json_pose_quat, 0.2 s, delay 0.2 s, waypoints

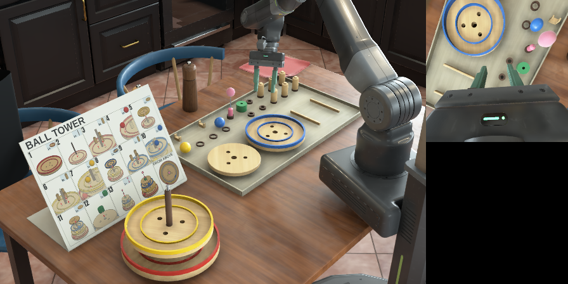R 590 60 102, -33 25 -91, 66 75 -3, 45. Base. Camera -1066 1063 1152, 75 -37 -55, -44 -90 -1
{"arm": {"position": [0.590, 0.060, 0.102], "rotation": [0.204, -0.346, -0.914, -0.059], "gripper": 0.045}, "base": [0.000, 0.000, 0.000]}

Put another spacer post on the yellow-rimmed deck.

{"arm": {"position": [0.639, -0.006, 0.093], "rotation": [0.222, -0.287, -0.929, -0.067]}}
